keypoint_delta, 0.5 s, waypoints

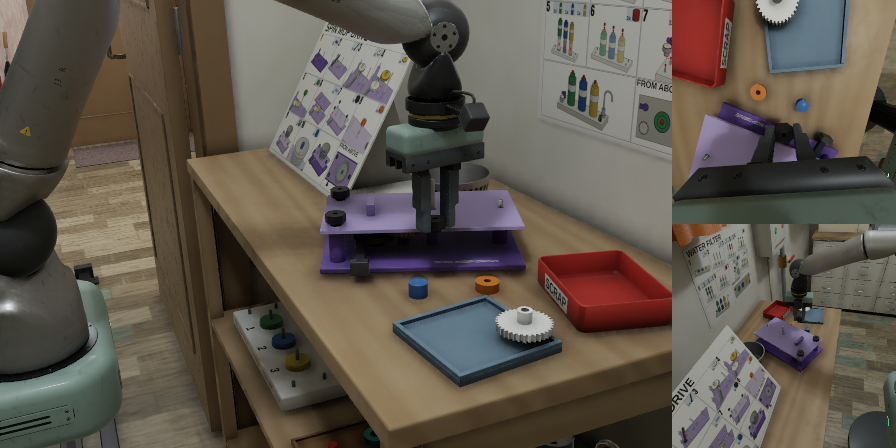R 107 325 859, 0 100 0, -89 0 -45, 25. Base. Camera 1214, -2 35 93, 100 5 0

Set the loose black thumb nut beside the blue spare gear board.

R420537419478499487521499514 B500500500
